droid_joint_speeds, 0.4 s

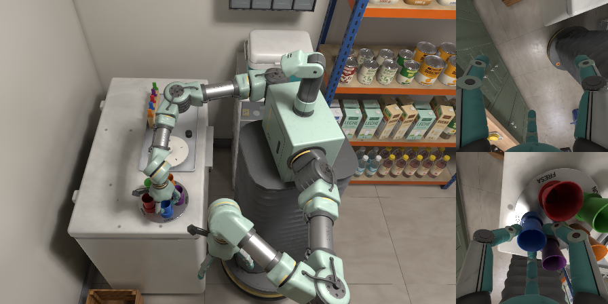R joints 90 5 -104 79 -114 90 -17, 517 37 75, 0 0 -100, -44 -90 0, 40, tips 0 -27 146, 24 14 146, -24 14 146. L joints 121 72 -99 122 -117 129 -84, 359 363 289, 0 0 -100, 0 -100 0, 142, tips 0 82 147, 71 -41 147, -71 -41 147. Torso joints 411. Base. Camera 456 731 1275, -15 -59 -79, -98 21 3

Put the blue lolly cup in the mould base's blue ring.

[0.00, 0.00, 0.00, -0.01, 0.00, 0.00, -0.01, 0.70, 0.000, -0.024, 0.005, 0.034, 0.018, 0.012, -0.031, 0.016, 0.010, 0.00, 0.00, 0.00, 0.00, 0.00, 0.00, 0.00, 0.00, 0.000, 0.000, 0.000, 0.000, 0.000, 0.000, 0.000, 0.000, 0.000, 0.000, 0.000, 0.000, 0.000]
